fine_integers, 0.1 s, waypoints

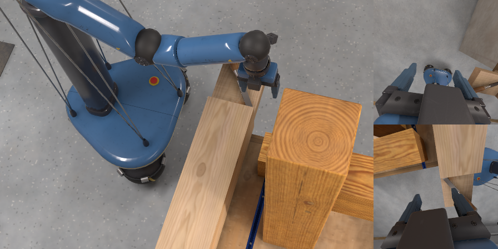R 673 -211 241, 6 1 -100, -100 1 -6, 77. L 682 216 251, 6 -1 -100, 7 -100 1, 94. Camera 845 -907 1637, -22 35 -91, 95 30 -11
67283,-21124,24082,-21757,21970,-540,7713,68207,21571,25134,31262,1074,899,9400

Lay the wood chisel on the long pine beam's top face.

64977,-18299,23027,-22612,21226,-2166,4213,68112,21607,25209,31258,1070,914,9400
